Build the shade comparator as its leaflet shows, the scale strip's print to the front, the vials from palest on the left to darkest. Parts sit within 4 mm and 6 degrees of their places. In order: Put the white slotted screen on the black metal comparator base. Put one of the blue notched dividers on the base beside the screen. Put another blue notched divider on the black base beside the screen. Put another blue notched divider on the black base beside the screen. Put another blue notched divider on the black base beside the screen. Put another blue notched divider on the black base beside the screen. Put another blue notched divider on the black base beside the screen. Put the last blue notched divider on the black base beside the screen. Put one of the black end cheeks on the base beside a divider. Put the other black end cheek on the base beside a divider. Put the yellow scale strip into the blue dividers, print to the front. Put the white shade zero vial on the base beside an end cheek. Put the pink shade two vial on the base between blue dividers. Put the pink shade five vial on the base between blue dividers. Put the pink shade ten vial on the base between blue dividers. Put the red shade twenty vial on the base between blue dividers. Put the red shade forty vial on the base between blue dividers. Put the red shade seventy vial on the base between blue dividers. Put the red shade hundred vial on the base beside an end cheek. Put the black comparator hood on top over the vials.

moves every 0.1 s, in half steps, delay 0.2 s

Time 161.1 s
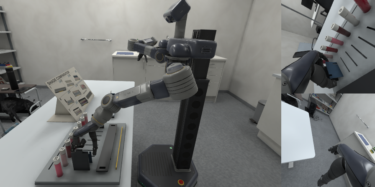C522 R511568659500600500422500563096t515488623i521606624m504606625r487607622l472604602e489523587 L448616373501590457600500503043t515493625i515414626m506456574r490459566l479461559e538534366

Lt500494500i501507500m500500499r500500498l500500499
Lt501486499i502514499m500500497r500500497l500500497
Lt501482498i502518498
Lm500500497r500500497l501499497
L502496498t501480498i501519498m500500497r500500497
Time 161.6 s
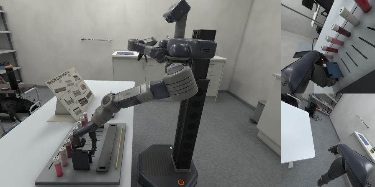C522 R511568659500600500422500563096t515488623i521606624m504606625r487607622l472604602e489523587 L448616373501590457600501503039t515491625i516417626m506456571r490459564l478461557e538534366

L502484500m500500497l501499498
L502468502m500500497r500500497l500500498
L502450506
L502436512m500500497r500499497l500500498e502448506
L503426532e498442510
